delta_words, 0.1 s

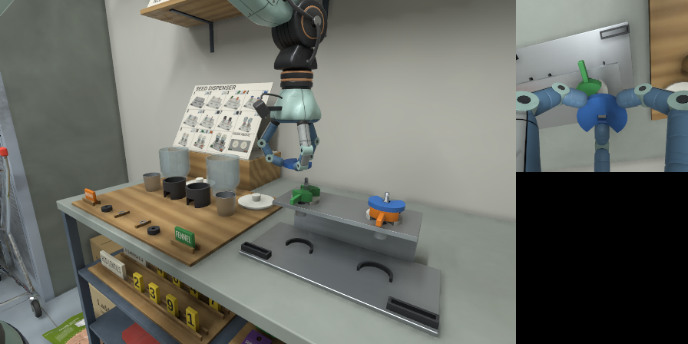R 71 128 505, 0 100 -1, -22 1 98, 37, tips 0 -27 132, 23 13 132, -24 14 132. Base. Camera 311, 0 26 96, 100 0 0

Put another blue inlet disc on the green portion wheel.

R right 17 down 6 near 6 ccw 10 close 15t500506497i492496496m508495496 B500500500
